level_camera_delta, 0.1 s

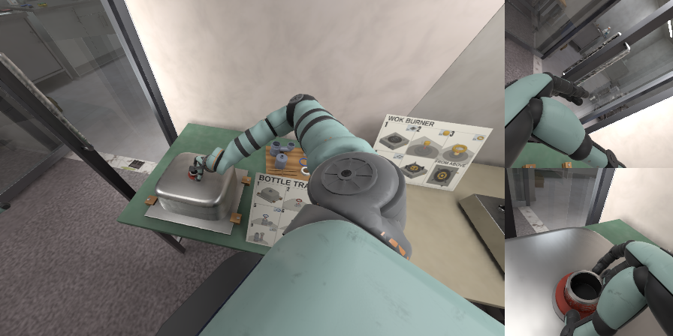R -215 560 421, -48 86 -17, -33 0 94, 34, tips 15 7 93, 13 70 92, 5 38 53. L -436 277 136, 32 -10 94, 90 -27 -33, 81, tips 13 10 103, 18 -89 104, 3 -89 105. Base. Head -46 49. Camera 709, 3 78 63, 100 -4 0

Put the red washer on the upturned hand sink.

R499499500500500500503t501497502i499502503m500499501 L500500500500500500500 B500500500 E500500
